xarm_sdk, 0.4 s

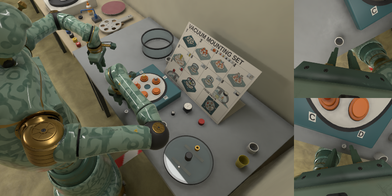R 375 -68 69, 1 0 -100, 54 -84 0, 40. L 383 172 115, 1 0 -100, -69 -72 0, 30. Base. Camera 209 -588 842, 28 51 -81, 83 -55 -6
right.set_servo_cartesian([374.6, -68.2, 69.2, 179.8, -0.6, 32.7])
right.set_gripper_position(306)
left.set_servo_cartesian([383.1, 172.1, 114.7, -179.7, -0.3, -43.9])
left.set_gripper_position(233)
base.move(0.0, 0.0, 0.0)

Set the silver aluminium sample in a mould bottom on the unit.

right.set_servo_cartesian([370.6, -70.2, 52.2, 179.7, -0.5, 31.1])
left.set_servo_cartesian([383.2, 172.3, 114.7, -179.7, -0.3, -43.9])
base.move(-0.1, 0.3, 0.0)
